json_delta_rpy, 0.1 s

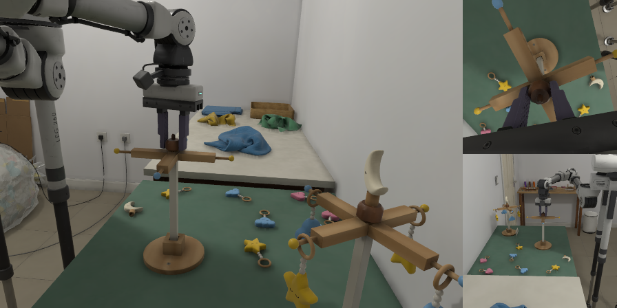R 559 9 274, 0 -1 -100, -100 3 0, 31. Base. Camera 815 -581 456, -21 93 -30, 97 23 5

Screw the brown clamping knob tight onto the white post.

{"arm": {"grip": 0.39}}
